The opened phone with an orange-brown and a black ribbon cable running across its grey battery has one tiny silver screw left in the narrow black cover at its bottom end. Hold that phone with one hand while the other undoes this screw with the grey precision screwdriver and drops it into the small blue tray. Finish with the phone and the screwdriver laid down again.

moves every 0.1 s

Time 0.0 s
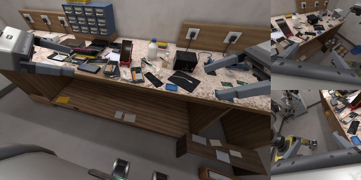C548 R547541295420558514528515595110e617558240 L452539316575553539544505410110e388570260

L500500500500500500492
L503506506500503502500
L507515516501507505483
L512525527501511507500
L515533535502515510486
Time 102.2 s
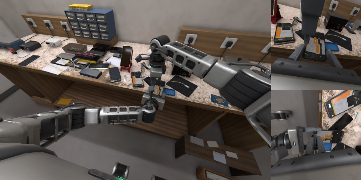C548 R524599347499600500520500598012e567544289 L533617350534537586593500463074e443587294

R500500499500559500500e498507500
R500500500500559500500
R499500500500559500500
R500500500500559499500
R500499500499559500500
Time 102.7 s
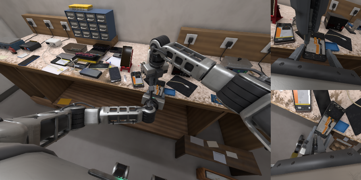C548 R524599347500600500597500526012e566547289 L533617350534537586593500463074e443587294

R500500500500559500500
R500500500500558500500
R499500500500558500500e496508498
R500500500499559500500
R500500500499559500500
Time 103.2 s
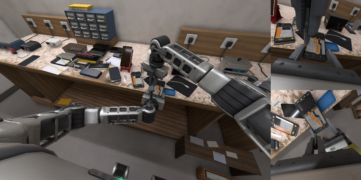C548 R524599347499600500567500425012e565551288 L533617350534537586593500464074e443587294

R500500500500559499500
R499500500500559499500
R499500500500558500500
R501500500500558500500
R501500500500559500500
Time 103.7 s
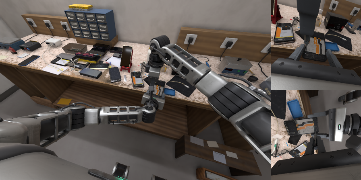C548 R524599347500600500464500407012e563553287 L533617350534537586593500463074e443587294

R500500500500555500500e494509498
R500500500500534500500
R500500500500512500500
hold
hold
R500500500500500500500
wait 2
R500501499
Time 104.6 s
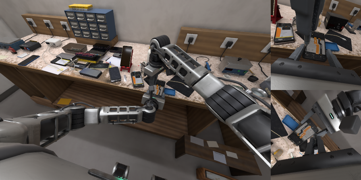C548 R524599348500600500429500430012e562555287 L533617350534537586593500463074e443587294

R499503499
R500504500
R500503500500496500500
R500502499500476500500
R500501499500454500500
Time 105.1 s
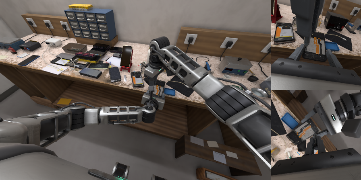C548 R524600347500600500440500420012e562555287 L533617350534537586593500464074e443587294

R500501500500443500500
R500501500500441500500
R500501499500442500500
R500501499500442500500
R500501500500441500500
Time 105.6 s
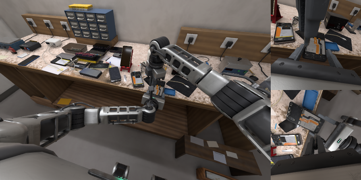C548 R524600347500600500543500410012e565551288 L533617350534537586593500464074e443587294

R500501500500441500500
R501501500500441500500
R501501500500441500500
R501502499500442500500e502498500
R501502499500442500500
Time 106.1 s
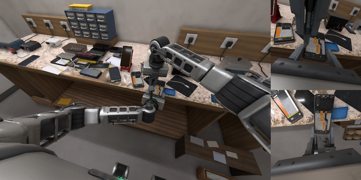C548 R524600347499600500600501498012e566548289 L533617350534537586593500463074e443587294

R501502500500441500500
R501501500500441500500
R500501500500442500500
R500501500500441500500
R500501500500441500500
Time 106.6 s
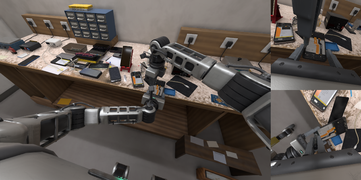C548 R524600347499600500547501588012e567545289 L533617350534537586593500464074e443587294

R500502499500441500500
R500501499500441500500
R500501500500441500500
R500501500500442500500e499500500
R500502500500442500500
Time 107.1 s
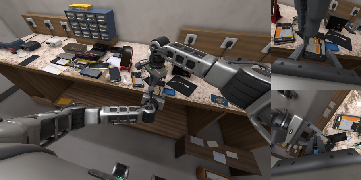C548 R524600348499600500442500582012e567544290 L533617350534537586593500463074e443587294

R500502499500441500500
R500501499500441500500
R500501500501441500500
R500501500501445500500
R501498500500466499500
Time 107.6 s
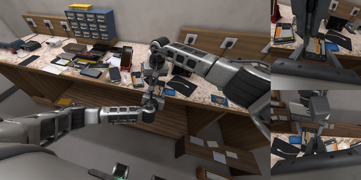C548 R524600347499600500401499487012e568542290 L533618350534537586593500463074e443587294

R501496501500492499500
R499496501500522500500
R499497500500546500500
R500499500500557500500
R500500500500559500500
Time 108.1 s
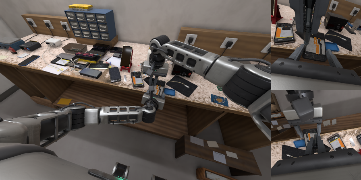C548 R524599347500600500406500534012e567542290 L533617350534537587593500463074e443587294

R500500500500559500500e500508498
R500500500500558500500
R500500499500558500500
R500500500500559500500
R500500500500559500500
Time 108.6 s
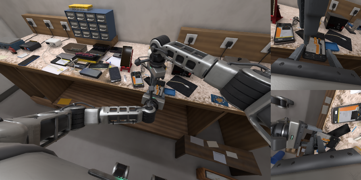C548 R524599347499600500488500599012e567544289 L533617350534537586593500463074e443587294

R500500499500558500500
R500499499500558500500
R500499500499559500500
R500500500499559500500
R499501500500559500500
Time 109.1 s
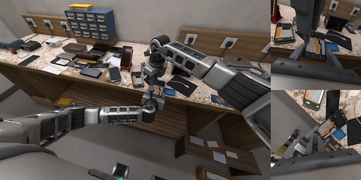C548 R524599347499600500583501556012e567546289 L533617350534537586593500463074e443587294

R500500500500559500500
R500500500500559499500e496507499
R500500500500559499500
R499500500500558500500
R500499500500558500500
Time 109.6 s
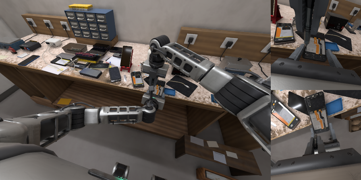C548 R524599347500600500587500451012e566549288 L533617350534537586593500463074e443587294

R500500500500559500500
R500500500500559500500
R500500500499559500500
R500500500499559500500e494507498
R500500500500559500500
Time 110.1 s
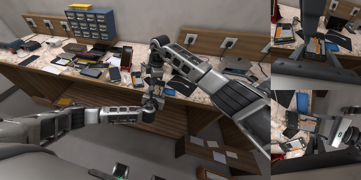C548 R524599347500600500495499400012e564552288 L533617350534537586593500464074e443587294

R500500500500558500500
R500500500500554500500
R500500500500534500500
R500500500500512500500
R500500500500502500500
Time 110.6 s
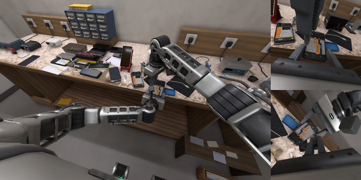C548 R524599347499600500429500430012e562555287 L533617350534537586593500463074e443587294

hold
hold
R500501500
R500503500
R500504499
R500503499500496500500
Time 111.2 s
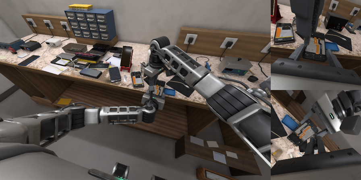C548 R524600347499600500429499430012e562555287 L533617350534537586593500463074e443587294

R500502500500476500500
R500501500500454500500
R500501500500444500500
R500500500501442500500
R500500500501441500500e503497501
